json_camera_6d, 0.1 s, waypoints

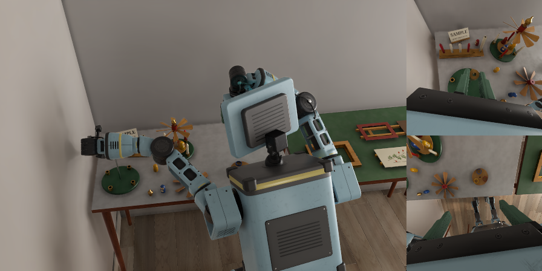R 146 -79 1720, 3 76 65, 96 -20 19, 110. L -425 63 1843, 24 7 97, 95 19 -25, 21. Base. Camera 1462, -3 -76 -65
{"right": {"position": [0.146, -0.079, 1.720], "rotation": [-0.280, -0.621, 0.732, 0.959, -0.204, 0.194], "gripper": 0.110}, "left": {"position": [-0.425, 0.063, 1.843], "rotation": [0.201, -0.979, 0.023, 0.950, 0.190, -0.249], "gripper": 0.021}, "base": [0.000, 0.000, 0.000]}

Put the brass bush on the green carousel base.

{"right": {"position": [0.145, -0.079, 1.719], "rotation": [-0.281, -0.621, 0.732, 0.959, -0.204, 0.195], "gripper": 0.110}, "left": {"position": [-0.426, 0.066, 1.845], "rotation": [0.194, -0.981, 0.026, 0.953, 0.182, -0.240], "gripper": 0.020}, "base": [0.000, 0.000, 0.000]}
